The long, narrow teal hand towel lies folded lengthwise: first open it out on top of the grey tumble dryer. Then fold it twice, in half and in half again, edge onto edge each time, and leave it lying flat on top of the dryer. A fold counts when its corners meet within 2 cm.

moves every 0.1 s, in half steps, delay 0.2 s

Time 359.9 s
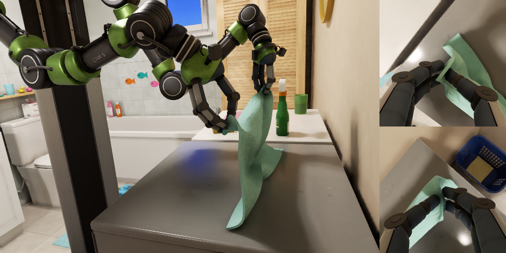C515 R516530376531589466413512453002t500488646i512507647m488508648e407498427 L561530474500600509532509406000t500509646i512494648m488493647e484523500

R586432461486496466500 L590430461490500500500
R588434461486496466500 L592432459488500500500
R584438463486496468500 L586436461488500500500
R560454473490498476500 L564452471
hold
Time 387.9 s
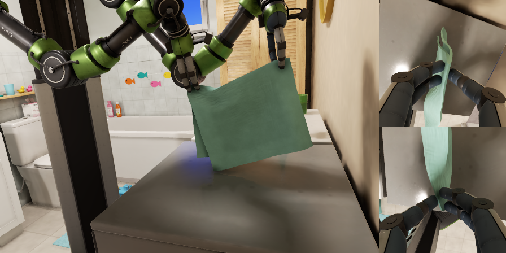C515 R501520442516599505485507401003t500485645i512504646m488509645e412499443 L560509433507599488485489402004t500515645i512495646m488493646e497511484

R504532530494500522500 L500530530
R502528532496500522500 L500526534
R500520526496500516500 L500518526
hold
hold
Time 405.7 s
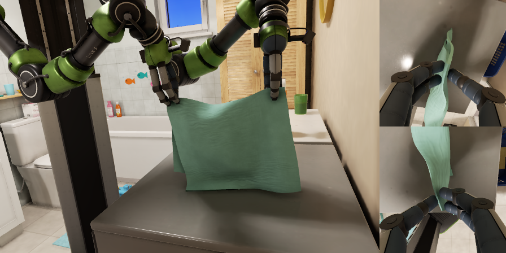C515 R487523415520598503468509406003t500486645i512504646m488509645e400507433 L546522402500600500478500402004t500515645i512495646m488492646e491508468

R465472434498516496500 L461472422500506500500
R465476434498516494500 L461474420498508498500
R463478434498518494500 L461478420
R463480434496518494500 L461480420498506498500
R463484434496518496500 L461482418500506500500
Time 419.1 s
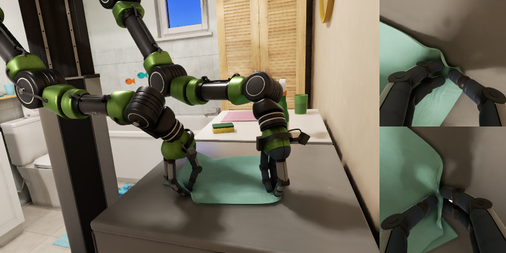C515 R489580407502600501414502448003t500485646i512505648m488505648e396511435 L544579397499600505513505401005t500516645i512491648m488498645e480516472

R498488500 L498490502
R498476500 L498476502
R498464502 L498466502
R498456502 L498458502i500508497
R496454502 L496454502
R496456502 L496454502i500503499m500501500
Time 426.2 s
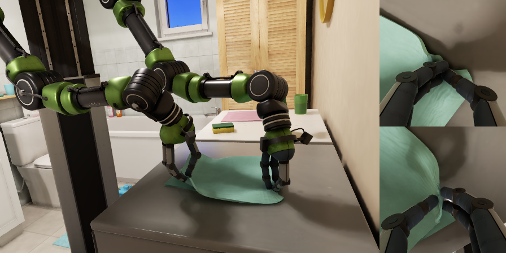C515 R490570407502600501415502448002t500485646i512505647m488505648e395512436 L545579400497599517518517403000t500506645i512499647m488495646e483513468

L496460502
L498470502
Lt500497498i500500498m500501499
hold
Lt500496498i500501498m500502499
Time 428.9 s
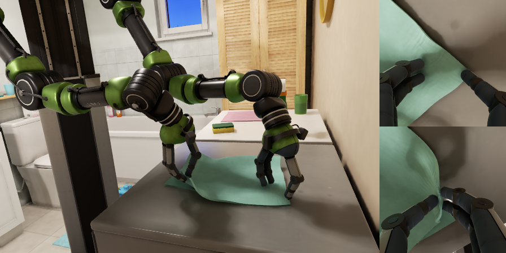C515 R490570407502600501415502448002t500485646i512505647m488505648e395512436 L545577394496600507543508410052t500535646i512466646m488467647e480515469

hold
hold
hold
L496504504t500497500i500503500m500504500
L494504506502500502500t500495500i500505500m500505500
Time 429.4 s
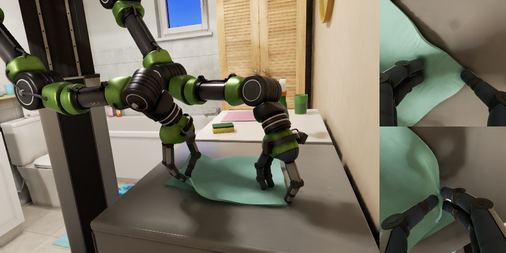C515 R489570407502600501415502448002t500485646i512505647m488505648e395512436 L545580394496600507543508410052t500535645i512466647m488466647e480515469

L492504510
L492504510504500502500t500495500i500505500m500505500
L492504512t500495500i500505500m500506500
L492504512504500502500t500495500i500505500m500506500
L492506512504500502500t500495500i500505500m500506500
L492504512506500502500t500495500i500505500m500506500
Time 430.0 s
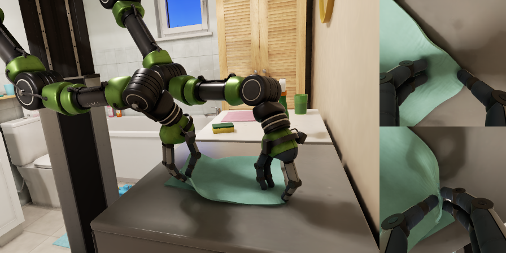C515 R490570407502600501414502448002t500485646i512505647m488505648e395512436 L545579395496600508542509410040t500529645i512471647m488472647e480515469

L492504512t500495500i500505500m500506500
L492504512504500502500t500495500i500505500m500506500
L492504512t500495500i500505500m500506500
L492504512t500495500i500505500m500506500
L492504512t500495500i500504500m500506499
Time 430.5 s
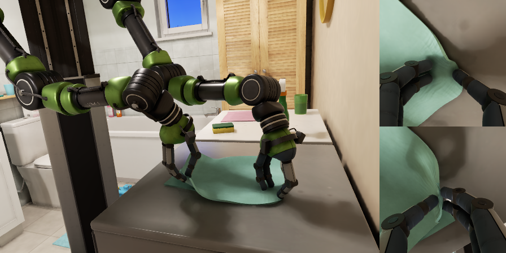C515 R489570407502600501415502448002t500485646i512505647m488505648e395512436 L544579397495599510542512410026t500522645i512478646m488479647e480516469

L492504510502500500500t500495500i500504500m500506499
L492504510t500495500i500504500m500506500
L492502510504500502500t500495500i500504500
L492502510t500495500i500504500m500505500
L494502510t500494500i500504501m500506500
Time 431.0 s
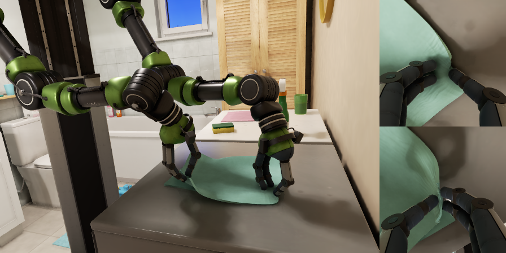C515 R490570407502600501415502448002t500485646i512505647m488505648e395512436 L543579398495599511542512410015t500517646i512484646m488485647e479516470

Lt500494500i500504501m500506500
Lt500494499i500505500
Lt500493499i500506499m500507499
Lt500498499i500507499m500507499
L496504502m500503499
Li500507500
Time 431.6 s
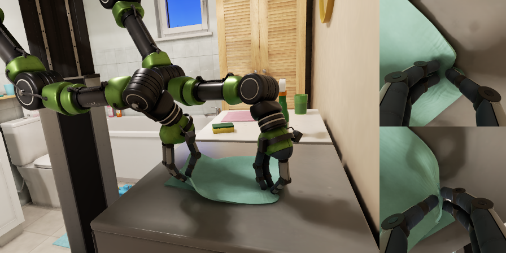C515 R489570407502600501414502448002t500485646i512505647m488505648e395512436 L543579400494599512542514410005t500511647i512489647m488490648e479517471

Lt500497499i500502499m500503499
L496502502t500494498i500504498m500506498
L496494502t500490496i500507496m500508497
L496482502
L496470502
L498462502i500503499
L498460502t500498499m500503499
L498462502
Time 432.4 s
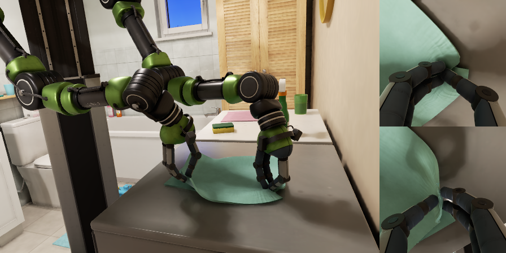C515 R490570407502600501414502448002t500485646i512505647m488505648e395512436 L543578400493599513542514410000t500505644i512495645m488496646e478517471

L498472502
hold
hold
hold
L496496500
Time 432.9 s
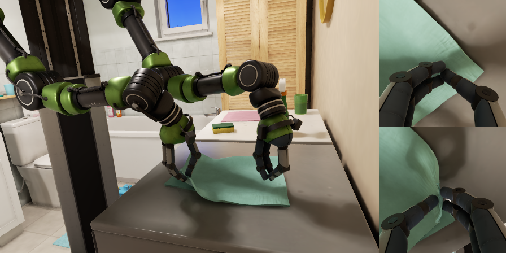C515 R490570407502600501415502448002t500485646i512505647m488505648e395512436 L543572400493599512542514410000t500505644i512495645m488496646e478517471

Lt500500501i500500501m500501500
L494496502498504500500t500501501i500499501m500499500
L488490512490528498500t500513503i500487503m500487503
L480486524482556496500t500533504i500464503m500470504
L472484534478580494500t500547502i500458502m500455502
L468486536478594494500i500459499
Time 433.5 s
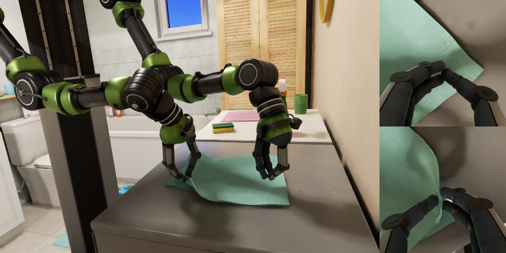C515 R490570407502600501415502448002t500485646i512505647m488505648e395512436 L542571400494599511539513409000t500508645i512493646m488494646e478517472

L466492536482598498500t500526497i500474497m500471497
L468498536488600500500m500484497
L468506534494602500500
L468516534498600500500
L470524532498594500500
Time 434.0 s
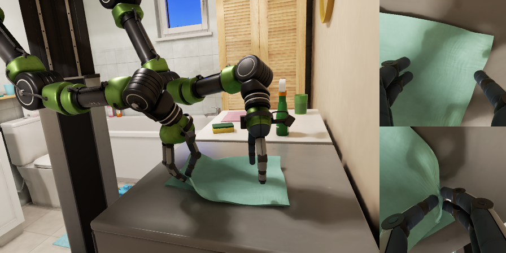C515 R489570407502600501415502448002t500485646i512505647m488505648e395512436 L536569407500600500475500403097t500558646i512443647m488445647e475522480

L474532528500580500500
L480534520500556500500
L488534512
L494532504
L496528502
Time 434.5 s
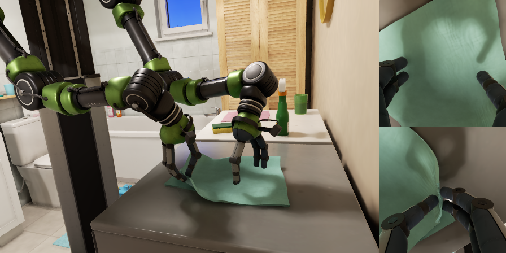C515 R490570407502600501414502448002t500485646i512505647m488505648e395512436 L532574412500600500430500429099t500559646i512442647m488443647e477521480

L498518500
hold
hold
hold
hold
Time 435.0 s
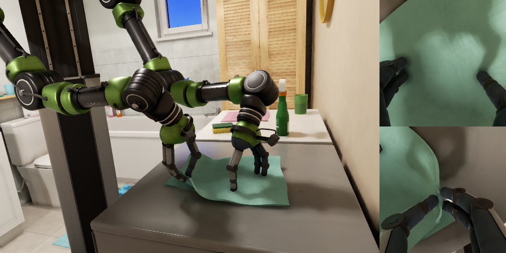C515 R490570407502600501415502448002t500485646i512505647m488505648e395512436 L532579413500600500426500432100t500559646i512442647m488442647e477521480

Lm500499500
L496502502
R492500496500496500500 L492502502500498500500
R488500488500494500500 L488502504500494500500
R480502478500488500500 L480502506500488500500
R476504470500484500500 L472502508500482502500
R472504468500478500500 L462504512500478502500
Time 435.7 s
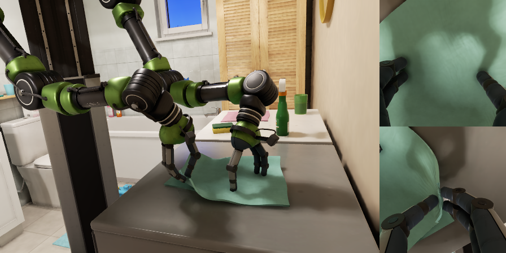C515 R489570406502600501415502447002t500485646i512505647m488505648e395512435 L531579413500600500427500432100t500559646i512442646m488442647e477521480

R472504470500476498500 L458502512500476502500t500501499
R472504472500474498500 L458502512500474500500
R474506474500474500500 L458502512500474500500m500501500
R476506474500474500500 L458502512500472500500
R478506474500474500500 L458502512500472502500
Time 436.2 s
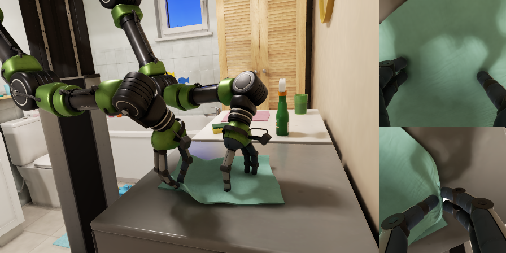C515 R484572401503600501423503436002t500485646i512505647m488505648e394511432 L526579415500600500436500423101t500559645i512442646m488441647e471525484

R480506478500476500500 L460502510500474502500i500501501m500501500
R482504480500480500500 L464502510498478502500t500500501
R488502486500486500500 L474502508
L484502506500490500500
Lm500502500
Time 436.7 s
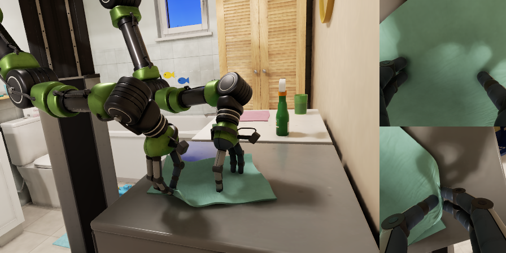C515 R480573396502600501435502424002t500485646i512505647m488505648e395509428 L519579416500600500450500413101t500560645i512441647m488441646e463528490

hold
Li500501500
Lm500501501
L496500502t500496500i500503500m500506501
L496484502t500488500i500511500m500513500
L496468502498502500500i500511500m500512500
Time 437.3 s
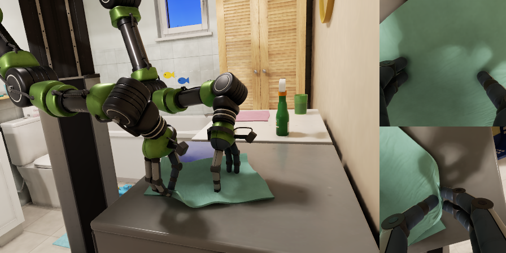C515 R480573395502600501437502422002t500485646i512505647m488505648e395508427 L517579417500600500454500411100t500560646i512442647m488442646e461529491

L504454498498508500500t500488500i500512500m500512500
L512450492498518498500t500488500i500511500m500512500
R496498502 L524458486496530494500t500488500i500512500m500512500
L532472482496538492500t500499500i500501500m500501500
L536482480496544490500t500496500i500504500m500503500
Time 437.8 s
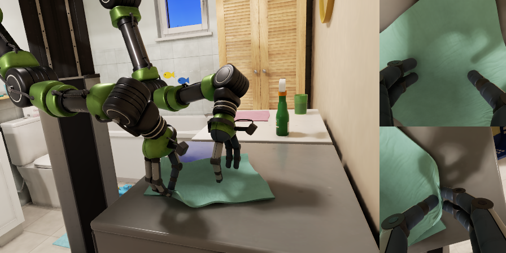C515 R480573395502600501437502422002t500485646i512505647m488505648e395508427 L518573416501600499449499414068t500543646i512457647m488459647e463528490

L538488480496548490500t500497500i500503500m500503500
L538490480498548490500t500495500i500505500m500505500
L538492480498548490500t500499500i500501500m500501500
L538494480498548488500t500496499i500503499m500503499
L538494480498548488500t500498500i500503500m500501500
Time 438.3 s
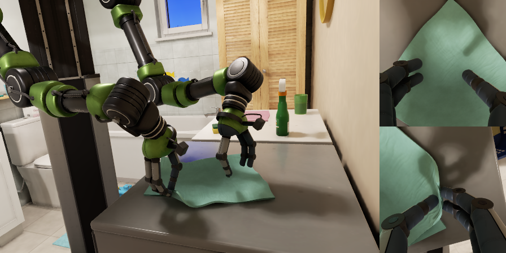C515 R480573395502600501437502422002t500485646i512505647m488505648e395509427 L526570412506600495426501433056t500537646i512463647m488465647e470525484

L538496478500550488500t500496500m500503500
L538496478500548488500t500500501i500501500m500500501
L538496478500548486500t500501500
L536496480500546488500m500499500
L526496486500534490500
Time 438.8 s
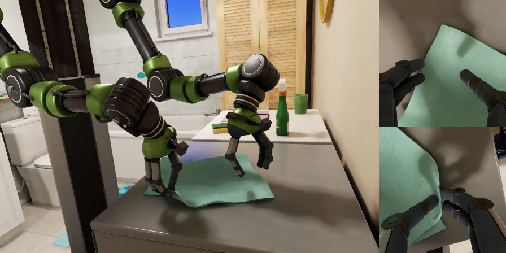C515 R480573395502600501437502422002t500485646i512505647m488505648e395509427 L535570407512599491407508464051t500534646i512466647m488466647e479519476

hold
hold
hold
hold
hold
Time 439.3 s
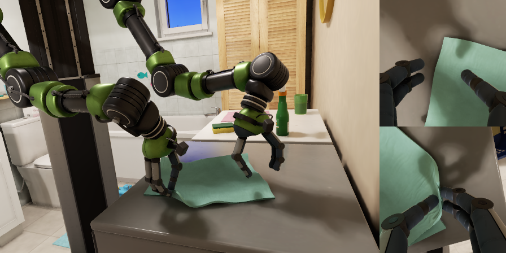C515 R480573395502600501437502422002t500485646i512505647m488505648e395509427 L539569405515598489403512478052t500535646i512466646m488466647e482516473

L500512498506498512500
L504524496510498526500
L506534494514496536500
L506538496514496536500
L502534498510496528500
L498530500506498516500
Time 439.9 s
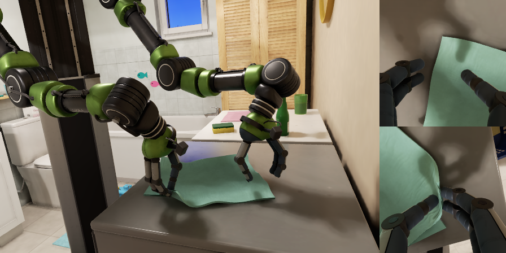C515 R480573395502600501437502422002t500485646i512505647m488505648e395509427 L539573404503600495403501477052t500535646i512466646m488466647e488511469

L496524502
L494520504
hold
L496506502500500500500
hold
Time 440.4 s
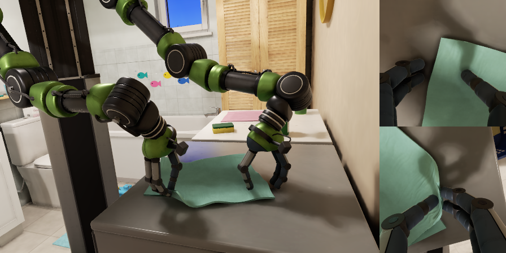C515 R480573395502600501437502422002t500485646i512505647m488505648e395509427 L539580404493600499403493476052t500535645i512466646m488466647e496501463

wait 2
L496498502
hold
Lt500499500
Lt500496500i500504500m500504500
L494498502t500495500i500505500m500505500
L492498500500500500500t500495500m500505500
L490498500500500502500t500495500i500505500m500505500
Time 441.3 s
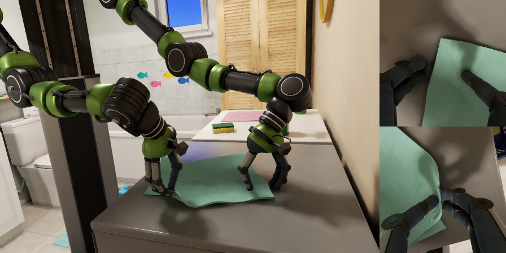C515 R480573395502600501437502422002t500485646i512505647m488505648e395509427 L539580404492600499403492476052t500535645i512466646m488466647e497500463

L490498500t500495500i500505500m500505500
L488498500500500502500t500495500i500505500m500505500
L488498500498500502500t500495500i500505500m500505500
L488498498498500502500t500495500i500505500m500505500
L488500500498500504500t500495500i500505500m500505500
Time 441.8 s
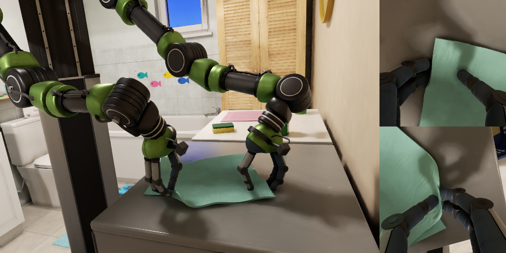C515 R480573395502600501437502422002t500485646i512505647m488505648e395509427 L538580404491600499403491476038t500529645i512474646m488474647e496501463

L488500500t500495500i500505500m500505500
L488500500500500504500t500495500i500505500m500505500
L488498500t500495500i500505500m500505500
L488498500500500502500t500495500i500506500m500505500
L488498498t500494500m500505500
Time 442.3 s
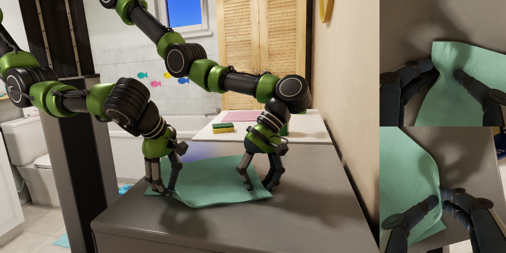C515 R480573395502600501437502422002t500485646i512505647m488505648e395509427 L536580404489599498404488476026t500523646i512479647m488481647e496501463

L486498498500500498500t500494500i500507500m500505500
L486498498t500494499i500507499m500505500
L486498500502500496500t500493499i500508499m500505500
L486498500t500493500i500508499m500506500
L488498500500500496500t500494500i500508499m500506500
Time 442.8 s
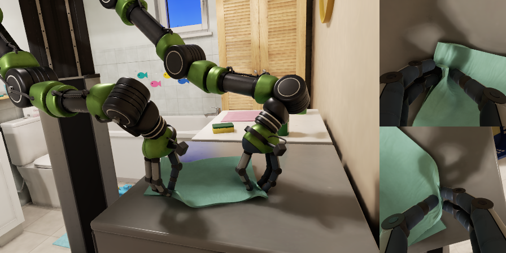C515 R480573395502600501437502422002t500485646i512505647m488505648e395509427 L535580403489599498404488475016t500518646i512482648m488487647e495502463

Lt500499499i500503498m500506499
L494498502500500498500t500501499m500507499
Lm500507499
hold
Lt500496499i500503499m500502499
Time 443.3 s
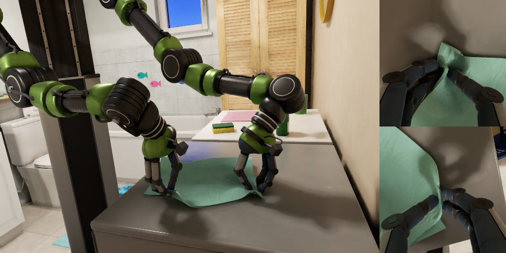C515 R480573395502600501437502422002t500485646i512505647m488505648e395509427 L534580403490600498404490475008t500515646i512485647m488494647e492505464

Lt500492497i500506498m500503497
Lm500504497
hold
Lt500494498
hold
L496488500496500496500
L496478502492500490500
L496470502488500486500
L494468504488500486500
